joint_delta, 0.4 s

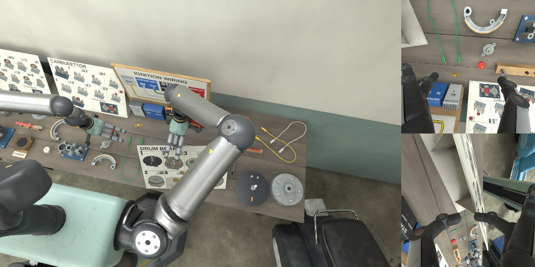R joints 119 33 -127 107 -68 38 -20, 434 -189 269, -36 7 -93, -93 3 36, 21, tips 0 -21 128, 23 102 130, 0 18 129, -23 102 130. L joints 108 45 -119 129 -65 -8 80, 433 187 200, 14 -6 -99, 3 100 -6, 116, tips 0 68 145, 23 -102 130, 0 -65 147, -23 -101 130. Torso joints 846. Base. Camera 115 -355 1208, 37 7 -93, 19 -98 0

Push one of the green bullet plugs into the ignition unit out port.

R432551579520566358838502t500500500i500502499m500501501r500501499 L371401467375585409468473t500488500i500498499m500517500r500498499 T502 B500500500
